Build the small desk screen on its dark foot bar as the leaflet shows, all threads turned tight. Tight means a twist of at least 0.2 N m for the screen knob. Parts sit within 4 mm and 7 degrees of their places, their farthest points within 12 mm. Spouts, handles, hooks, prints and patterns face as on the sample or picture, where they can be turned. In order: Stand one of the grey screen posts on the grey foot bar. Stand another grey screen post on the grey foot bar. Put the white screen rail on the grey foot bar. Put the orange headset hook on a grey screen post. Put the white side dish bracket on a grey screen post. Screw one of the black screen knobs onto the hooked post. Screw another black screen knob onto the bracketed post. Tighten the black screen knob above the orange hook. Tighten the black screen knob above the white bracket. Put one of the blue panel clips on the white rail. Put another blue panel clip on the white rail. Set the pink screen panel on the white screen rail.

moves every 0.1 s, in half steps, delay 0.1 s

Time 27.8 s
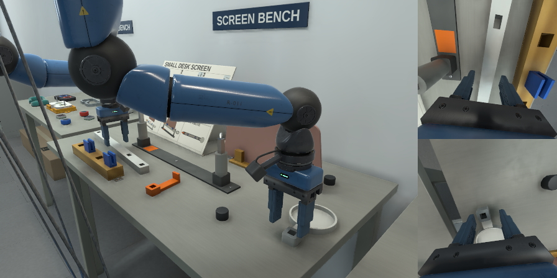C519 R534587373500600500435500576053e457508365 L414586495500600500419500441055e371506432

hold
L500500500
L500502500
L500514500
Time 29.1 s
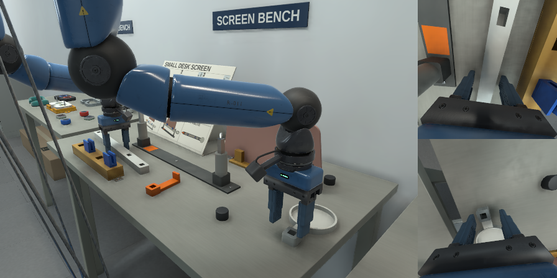C519 R534587373500600500435500576053e457508365 L415593495500600500420499440055e373505434

L500500500500500500460
hold
L499498498500500500460
L500498500500500500469
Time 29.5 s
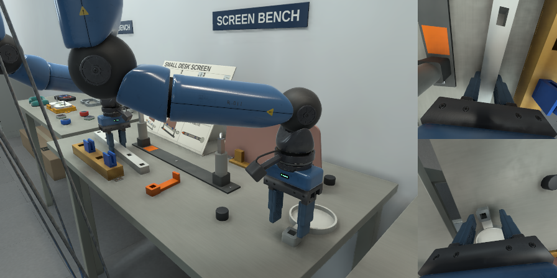C519 R534587373500600500435500576053e457508365 L415593496500600500420500440031e373505434

L500496500
L503478498
L511456495
L531434485500498500500
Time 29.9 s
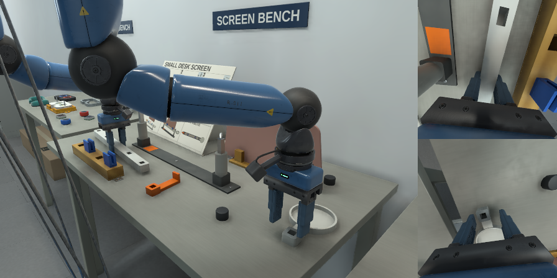C519 R534587373500600500435500576053e457508365 L415590495500600499420500440031e372505434

L549416476500496500500
L558408472
L561412470500498500500
L568416468500496500500
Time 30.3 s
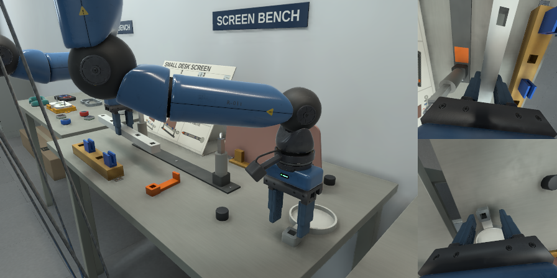C519 R534587373500600500435500576053e457508365 L426573490500600500421500439031e373506431

L572420468
L575428465499498498500
L580436462499496498500
L587452458500496500500
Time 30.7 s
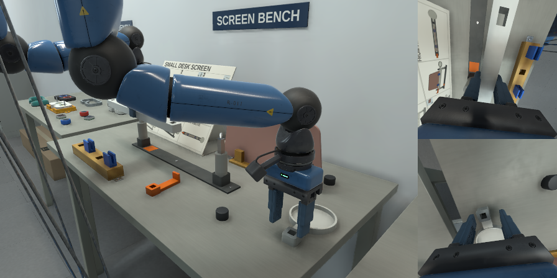C519 R534587373500600500435500576053e457508365 L442557482500600500423500436031e379505432

L592470455500498500500
L594488454500498500500
L589502457499498498500
L565512468499498498500
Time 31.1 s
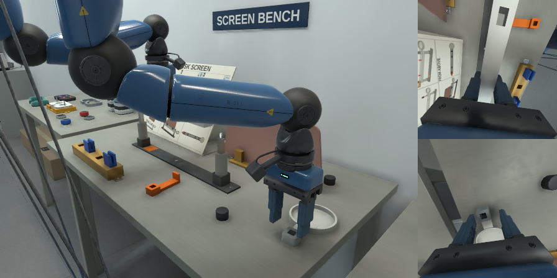C519 R534587373500600500435500576053e457508365 L462552473499600500425500434031e391501434

L537514481
L516510492
hold
hold
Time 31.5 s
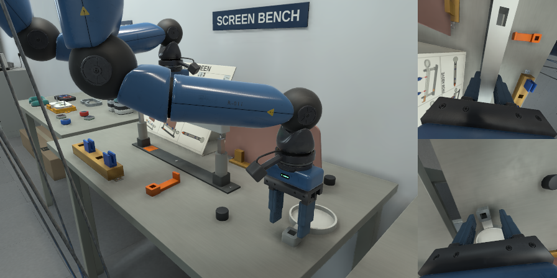C519 R534587373500600500435500576053e457508365 L470555469500600500425500434031e398498434

hold
hold
hold
L500508500
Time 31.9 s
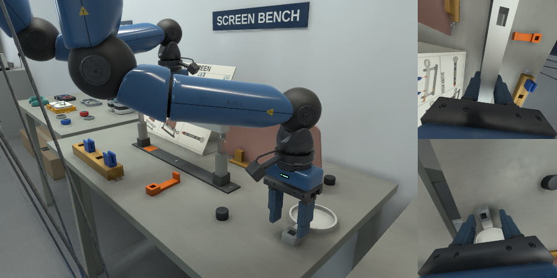C519 R534587373500600500435500576053e457508365 L469555469500600500425500434031e397498434

L500520500
L500524500
L497526499
L499526498
